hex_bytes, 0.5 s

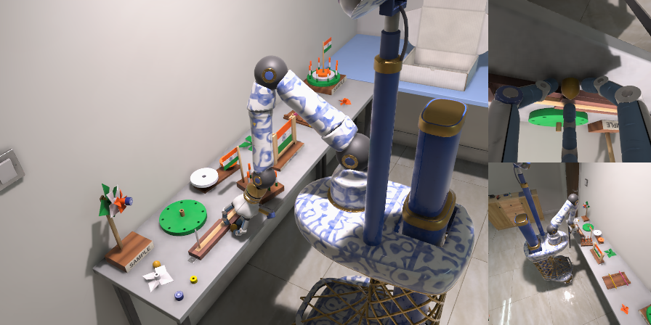R -149 1082 1120, -48 87 10, -61 -25 -75, 35, tips 0 -25 147, 22 13 146, -22 13 146. Base. Camera 1106, -6 59 81, 99 11 0

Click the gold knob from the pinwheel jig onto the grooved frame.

8067FF811800800800CB38008497FF7D07E37FF8417E1801800800800
